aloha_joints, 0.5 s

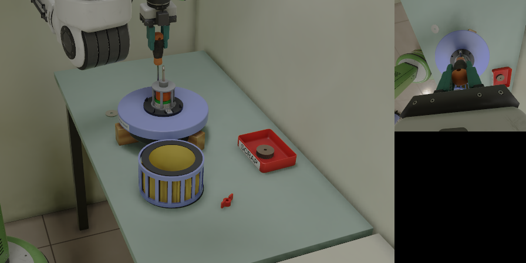R joints -138 90 94 85 -88 -85 106, 291 531 283, -3 4 -100, 80 60 0, 30. Torso joints 482. Base. Camera 760 -981 998, -18 82 -54, 97 24 3
[-2.412, 1.576, 1.638, 1.488, -1.532, -1.485, 1.849, 0.32, 0.482, 0.000, 0.000, 0.000]

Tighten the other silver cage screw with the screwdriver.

[-2.386, 1.577, 1.648, 1.446, -1.555, -1.530, 0.774, 0.23, 0.483, 0.000, 0.000, 0.000]
